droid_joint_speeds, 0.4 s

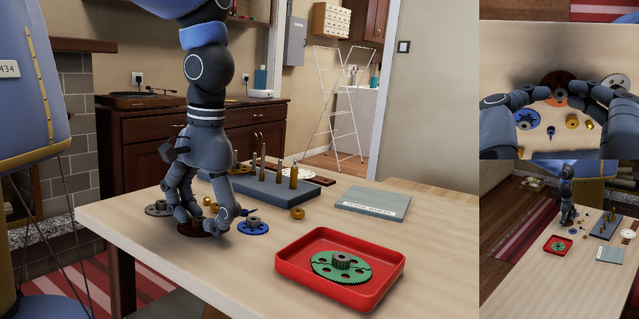R joints 115 45 -120 113 -72 15 9, 691 -269 8, -5 4 -100, -83 56 6, 28, tips 0 -26 158, 15 25 160, -15 25 160. Torso joints 512. Camera 845 -823 278, -15 95 -26, 98 17 4

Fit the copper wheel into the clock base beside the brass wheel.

[0.00, 0.00, 0.00, 0.00, 0.00, 0.00, 0.00, 0.88, 0.000, 0.008, 0.000, 0.000, -0.012, 0.000, 0.000, -0.013, 0.000, 0.000]
